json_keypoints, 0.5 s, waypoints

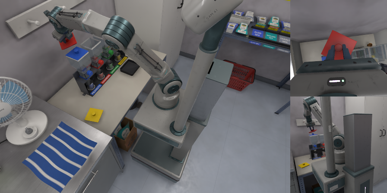R 698 48 385, 50 -28 -82, -10 -96 27, 24. Base. Camera -95 572 940, 28 -53 -80, -89 -46 0
{"arm": {"points": [637.9, 81.9, 483.9, 699.9, 69.3, 379.6, 695.4, 27.1, 391.3]}, "base": [0.0, 0.0, 0.000]}

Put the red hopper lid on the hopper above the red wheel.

{"arm": {"points": [587.7, -49.0, 482.0, 640.1, -17.0, 377.5, 652.6, -49.7, 379.6]}}
